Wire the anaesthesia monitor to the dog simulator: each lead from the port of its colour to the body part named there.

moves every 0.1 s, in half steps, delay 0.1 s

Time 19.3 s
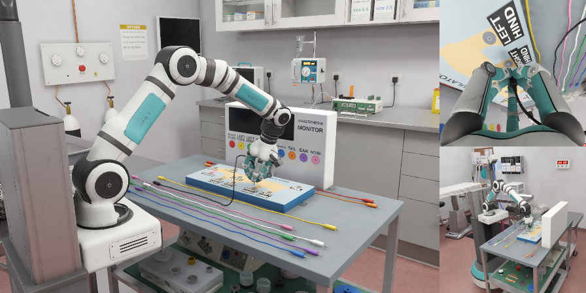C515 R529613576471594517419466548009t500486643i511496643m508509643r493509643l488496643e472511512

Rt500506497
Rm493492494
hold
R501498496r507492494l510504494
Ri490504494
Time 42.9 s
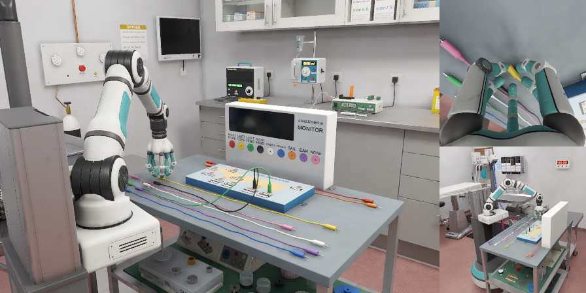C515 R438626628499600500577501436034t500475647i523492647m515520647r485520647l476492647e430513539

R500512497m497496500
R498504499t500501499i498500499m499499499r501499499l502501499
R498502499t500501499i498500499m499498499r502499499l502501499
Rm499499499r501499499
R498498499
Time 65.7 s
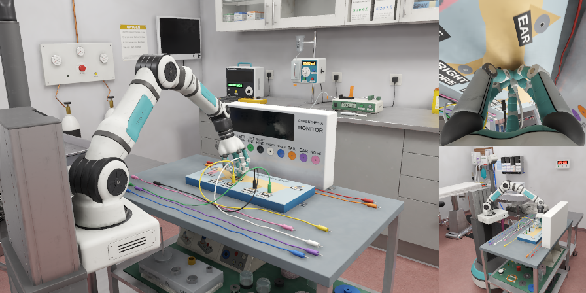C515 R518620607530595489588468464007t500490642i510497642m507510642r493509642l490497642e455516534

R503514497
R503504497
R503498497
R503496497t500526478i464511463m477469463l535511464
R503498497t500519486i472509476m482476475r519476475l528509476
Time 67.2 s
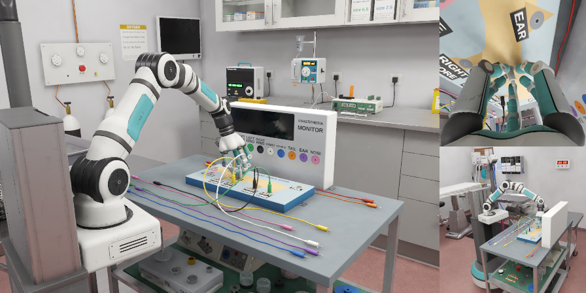C515 R518617607530595488588468464029t500478647i520493647m513517647r486520648l480493646e455515533

R490464496504498498500
R480444498507498495500
R472428499510496495500
R457410494511496496500r500501499
R443398489514498496500r500500499
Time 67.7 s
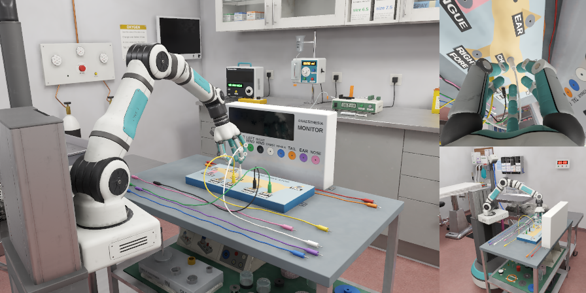C515 R512601607533594496588468464036t500475647i523492647m515520647r484523647l476492646e448505524

R427400486520502499500r501499499
R415412484523506504500r501498500
R404430479525510508500r501498500
R395448477523512513500r501498500
R388470473521514516500
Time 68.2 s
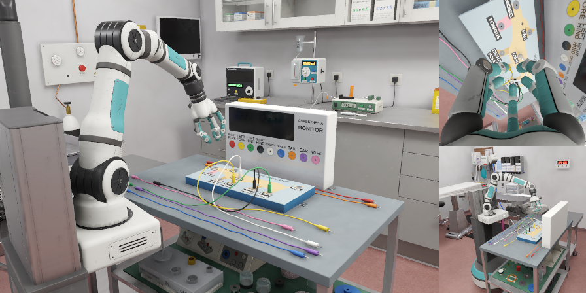C515 R487579603530594514586480453035t500475647i523492647m515520647r485521647l476492647e434493502

R383492472517514520500
R385512473511514521500
R388530473507514522500
R391544473503512521500
R395554474498510520500
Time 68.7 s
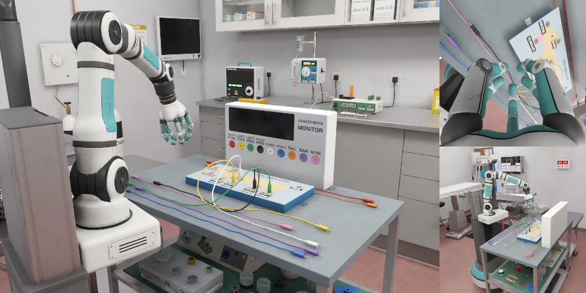C515 R459583597517596521581499442034t500475647i523492647m515520647r486520646l476492647e427490490

R399564478493508520500
R405572480488506519500
R410580482487506515500
R415582484485504514500
R431578490485502511500
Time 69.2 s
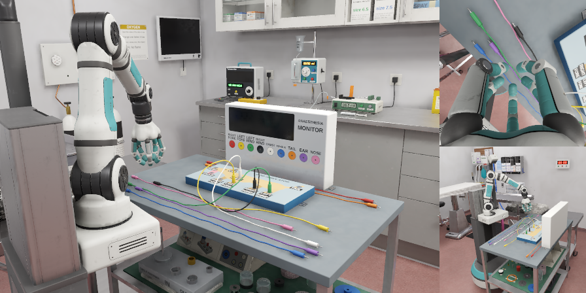C515 R431602592503599512576505436034t500475647i523492647m515520647r486520646l476492647e425490494

R449568498486500507500
R472554505489498504500
R491538508493500502500
R499520504496500502500
hold
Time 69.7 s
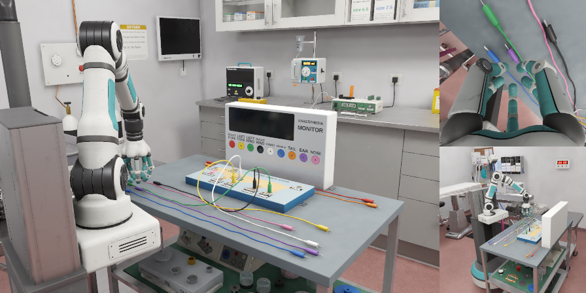C515 R422618592499600501576501435034t500475647i523492647m515520647r486520646l476492647e424495510

hold
hold
R499508510500502500500
R496518523500504500500
R493526526500504500500
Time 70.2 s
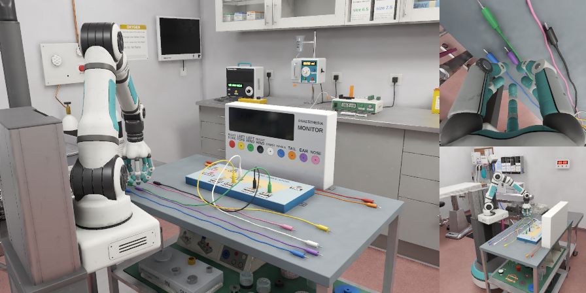C515 R421620595499600500575501434034t500475647i523492647m515520647r486520646l476492647e424496513

R493528523501504498500
R497528513
R499524504t500503499i498501499m498498499r501499500l501500500
R500518500t500506500i495502500m496495500r502496500l505501500
R500512497
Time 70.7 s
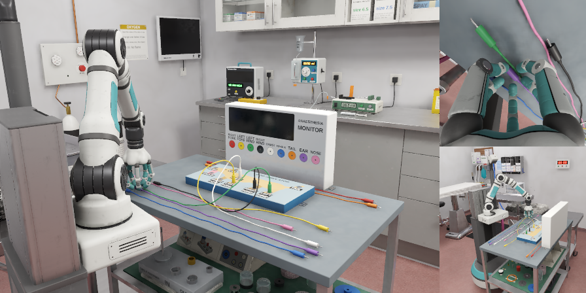C515 R420627599500600501574501433030t500478647i522493646m513519647r486519646l477492647e423499520

R500506497t500499500i496501500r503496500l505502500
R498502499t500502499m498498499r502498499l502501499
Rt500503499i498500499m499498499l501501499
R498498499
hold
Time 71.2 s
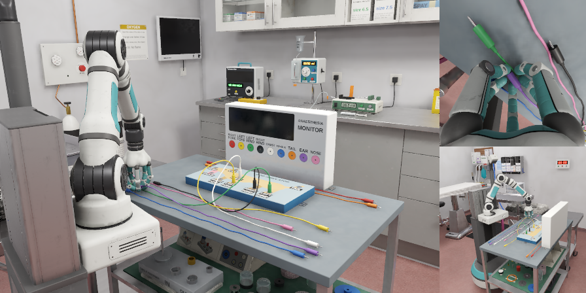C515 R420628599500600501574501433023t500481646i518494646m512516647r488517646l481494646e423499520

R500498497502500504500
R501496496511500512500r501499500
R502494494521500524500
R507492492526500531500
R507492492529500531500
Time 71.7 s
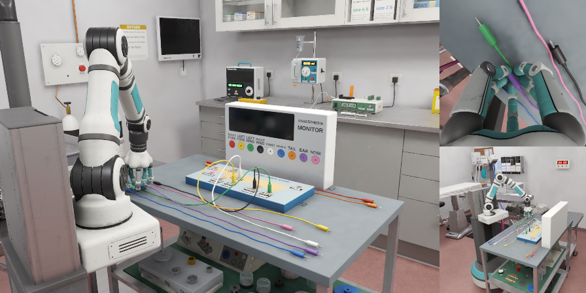C515 R420627599484598514572521434022t500482646i517494646m512515647r488516646l481494646e426497515

R507494492527500529500
R507494492527500529500
R507494492527500529500
R507496492527500529500
R507496492528500532500
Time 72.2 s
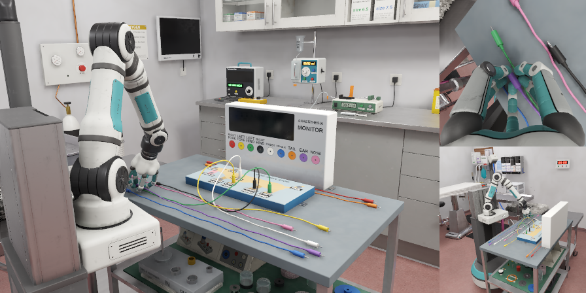C515 R421626597459583537561556444022t500482646i517494646m512515647r488516646l481494646e432495511

R505496497523500525500
R503496500514500512500
hold
hold
Rm499499499
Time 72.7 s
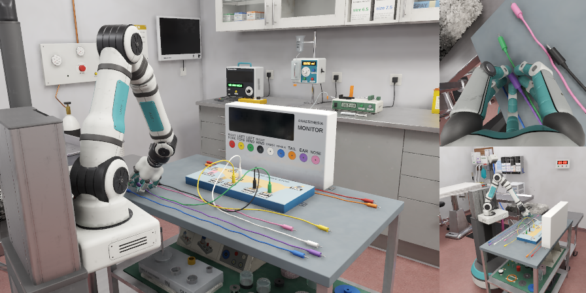C515 R422625598450573546554568451022t500482646i517494646m512515647r488516646l481494646e435496512

R502496494509498511500t500503498i496502498m496496497r503496497l505501498
R506492490526498531500t500505497i493503496m495494496r505494496l507502497
R509490492531500535500t500509495i488504493m492490493r508489493l512504494
R508494497521502521500t500513493i483505490m489485489r511485490l516505490
Rt500513493i484505490m489486489r511485489l516505489
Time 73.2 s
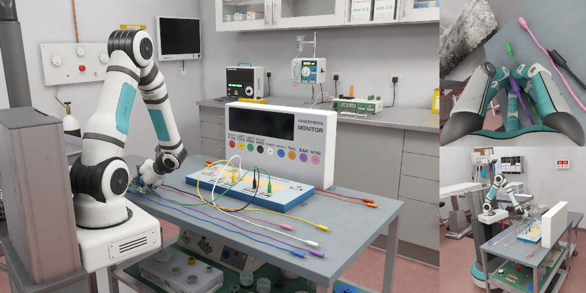C515 R423624597437554556540584463012t500486644i511496643m508510643r491511643l487496643e441499517

hold
Rr510487490
hold
R498500499492500491500
R493504502476500473500
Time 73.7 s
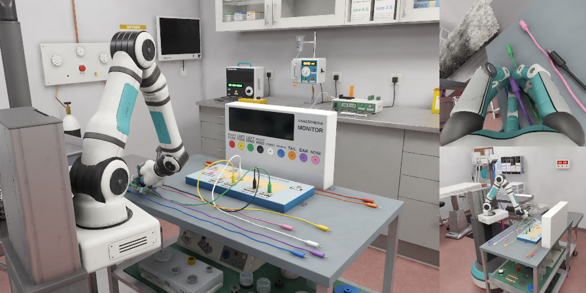C515 R423624597438556556541583463010t500486644i510497642m507509643r492510643l487496643e442500517

R489504504466500462500
R490502505466500462500
R493500505471500466500
R499498504482500478500
hold
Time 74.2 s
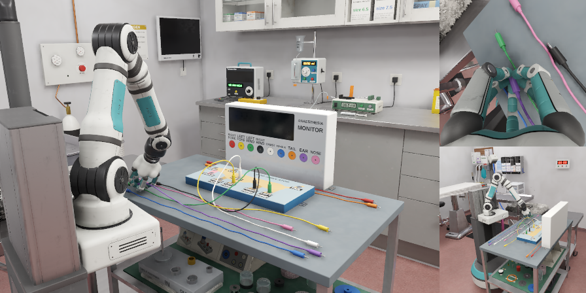C515 R421626598459584537562555444010t500486644i510497642m507509643r492510643l487496643e432495511

hold
hold
Rt500509495i489503493m493490493r508490493l512503493
Rt500503498i496501498m497496498r503497498l504501498
Rt500499500i501500500m500501500r500501500l499500500
hold
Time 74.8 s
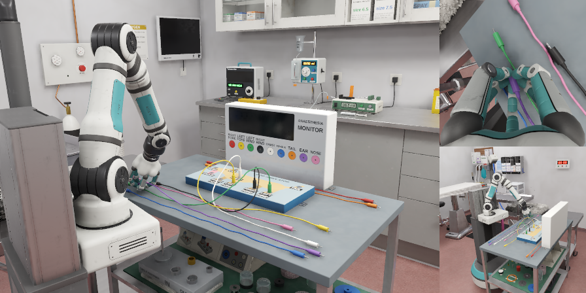C515 R421626598459584536562554444011t500486645i511496643m508510643r491511643l487496643e432495511

Rm500501499r500500499
Rt500499499i501500499m500500499r500500499l500500499
Rt500497500i503499500m501502500r499502500l497499500
Rt500491500i509497501m505507501r495507501l491497501
Rt500487502i515495503m509513502r491512502l485495503
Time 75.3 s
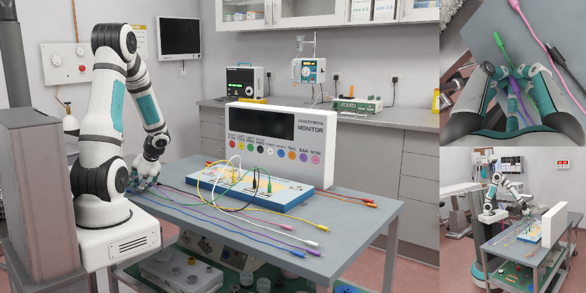C515 R421626598459584536562554444017t500483644i514496643m509512643r490513644l484496643e432495511

Rt500489502m508511503
Rt500493501i509497502r495508502l493497502
Ri505498501m503504501r498503501l497498501
Rt500498500i503499501r500501501l499499501
R500498497r500501501
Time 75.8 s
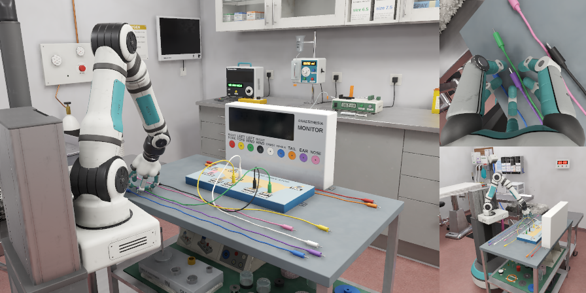C515 R421626598459584536562554444045t500470646i529491646m518524646r482524646l471491646e432495511

Rm501501501
R500492497
R500484497
R500474497
R500470497498500499500t500501500i499500500m498498500r501499500l502501500
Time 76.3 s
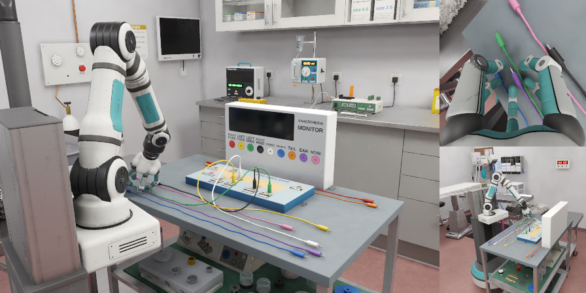C515 R421624598459584536562554444046t500469646i529491646m519525647r482525647l471490647e432495510

R498476493489500488500t500504501i496501501m496496500r503496500l505502500
R498484487479500476500m496496500
R498488485472500468500t500505500i496501500m497496500r503496500l504501500
R498490485471500466500t500504498i495502498m497495498r503496498l505501498
R500492484469500465500t500502500i498501500m500499500r501499500l501500500
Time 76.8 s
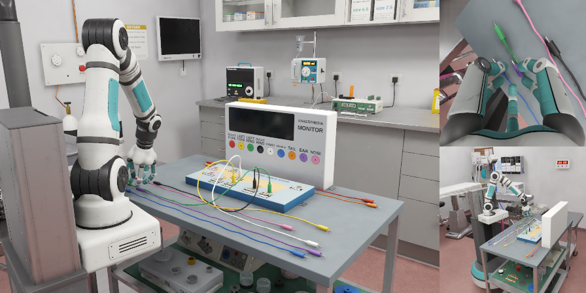C515 R421619595479596519572528436035t500474646i525492646m514520647r485520646l476492646e427493505

R502492483467500465500
R502492486473502471500
R501494493488502484500
R501496496497500495500
hold
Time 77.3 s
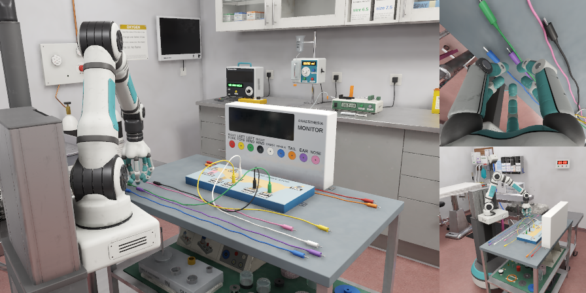C515 R422618592499600501574501433034t500475647i524492647m515520647r485520647l476492647e424494509

hold
R506512502512500513500t500504500i496501500m498497500r502497500l503501500
R512524505523502525500t500506500i494502500m497496500r503496500l505502500
R517526505527502529500t500506500m497495500r503496500
R516524506527502529500t500505500i495502500m496495500r503495500l505502500
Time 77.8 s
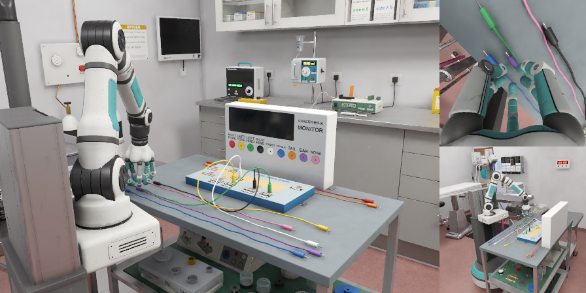C515 R423622593485598514572521434026t500480647i520494647m513517647r488517647l480493647e427494507

R511524502526502528500t500502499i497501499m498498499r501498499l502501499
R508522497523500523500t500502499i497501499m498498499r501498499l502501499
R504516495514500512500l501500500
R500508497t500498500i502499500m501502500r499501500l499499500
R496502502498500499500t500494500i506498500m504505500r497504500l495498500
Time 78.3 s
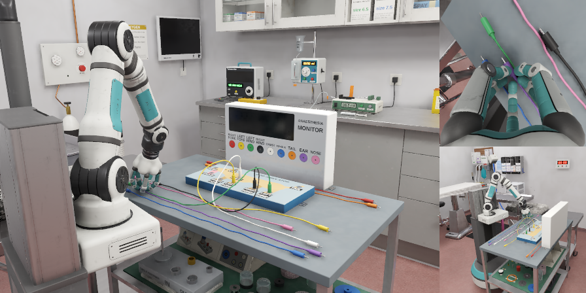C515 R425627594470591529566542438019t500483646i516495646m510514646r489515646l482494646e431494509

R493498505494500495500t500492501i507497501m506508501r496505501l494498501
R490498505492500491500t500494500i506498500m506508501
R489498506489500488500t500497500m506507501l497499500
R489500509486500485500m505506502
R491502508483500483500m504505502l499500500
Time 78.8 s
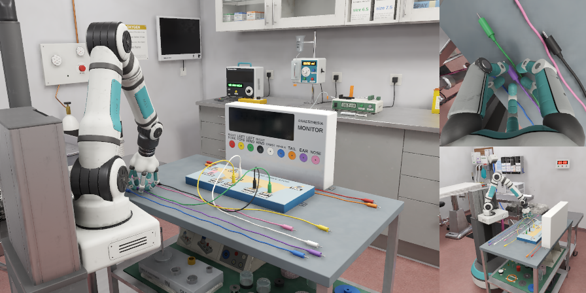C515 R423627596478595520570530435034t500475646i524492646m515521645r485519647l477492646e428495511

R490502505480500480500
R493504505477500477500t500501500i499500500m503503502r502498500l501501500
R496506505480500477500t500505500i496501500m499498501r503496500l505502500
R499504502483500480500m497494501
R498502499t500502500i496501500m499497501l505501500
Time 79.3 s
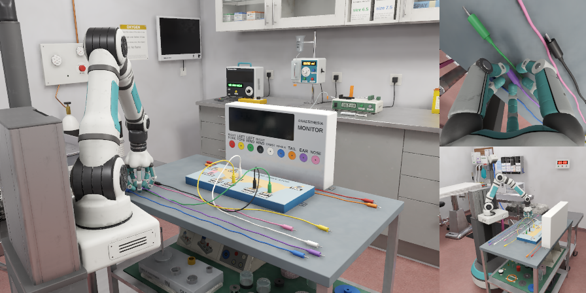C515 R422628597498600502573503432030t500478647i521493646m514521646r488517647l479493647e424498518

R497502500497500497500t500498500i497501500m498496500
Rt500501500i499500500m499498499r502498499l502500499
hold
hold
R498502496502500504500
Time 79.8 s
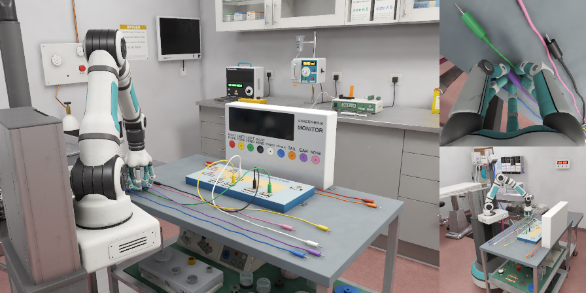C515 R421628598500600501573501431027t500479647i519493646m513519646r488516647l482494646e423499519

R501500493509500514500
R504496493520498523500
R505496491527498529500
R505494491530500532500
R507494492529502531500
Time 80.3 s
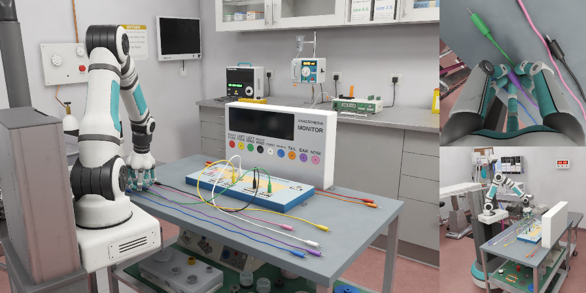C515 R421627597479596519570528435026t500479647i519493646m513518646r488515647l482494646e428496512

R507496492527500529500
R507496492527500529500
R508496491529500531500
R508496491530500532500
R507496495524500524500
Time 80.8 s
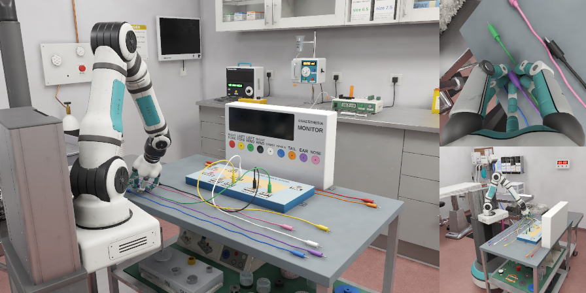C515 R422626596457581540559559445025t500479647i519493646m513518646r489515647l482494646e432495510

R503498500512500511500
R500498500
R500498497502500501500i499501499r501499499
R500498497
Rt500501500
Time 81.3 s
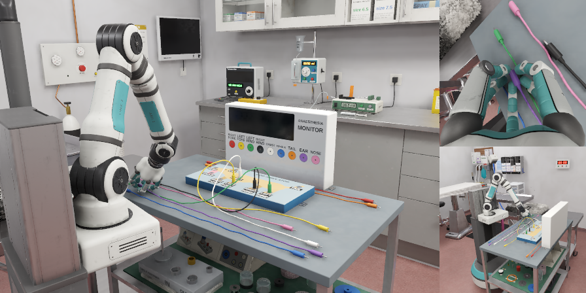C515 R423625596450573547553568450024t500480647i519494646m513518646r489514646l482494646e436496511

hold
hold
R496500499488500487500m499499500l500501500
R493500502474500475500t500505497i494502497m496494497r505494497l506502497
R490498505473500471500t500511494i486504493m491488493r510488492l515505492
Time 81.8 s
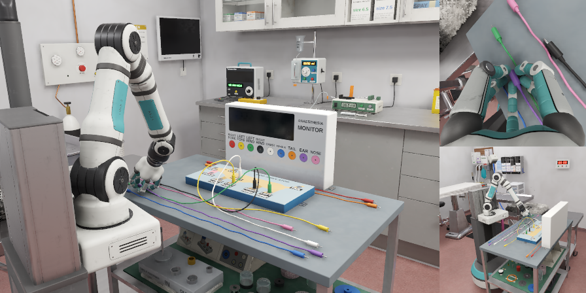C515 R422626596457581539559558444021t500482646i518495645m513516645r490513646l483495645e433495510

R493500505474500472500t500516491i479507487m486482487r514482486l521507486
R497498503483500483500t500512493l517506489
R502498501495500493500i485505490l514505491
R503498497502500501500m488487490r513486488
R502498494506500505500
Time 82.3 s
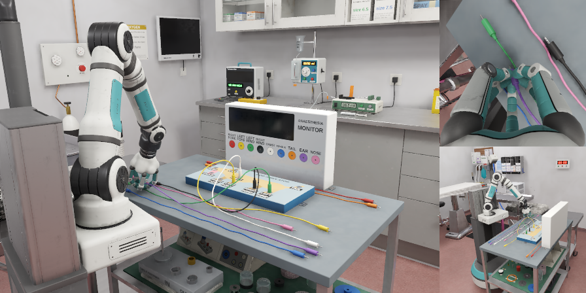C515 R422626597469590529566543438011t500488643i512496643m511511643r491509644l491497642e430495510

R501498496506500505500
R500498497505500504500
R500498497
hold
hold
